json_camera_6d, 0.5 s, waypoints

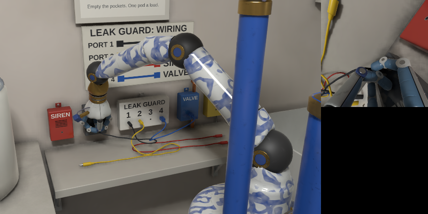R -225 92 1324, -11 80 59, -34 -59 73, 14, tips 0 27 102, 8 -4 124, -9 -3 124. Camera 613, 1 -94 -35
{"arm": {"position": [-0.225, 0.092, 1.324], "rotation": [-0.933, 0.121, -0.338, -0.342, -0.587, 0.734], "gripper": 0.014, "thumb": [0.000, 0.027, 0.102], "index": [0.008, -0.004, 0.124], "middle": [-0.009, -0.003, 0.124]}}

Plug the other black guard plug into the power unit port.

{"arm": {"position": [-0.225, 0.092, 1.326], "rotation": [-0.935, 0.121, -0.335, -0.340, -0.583, 0.738], "gripper": 0.011, "thumb": [0.000, 0.026, 0.093], "index": [-0.008, 0.000, 0.115], "middle": [0.008, 0.000, 0.115]}}
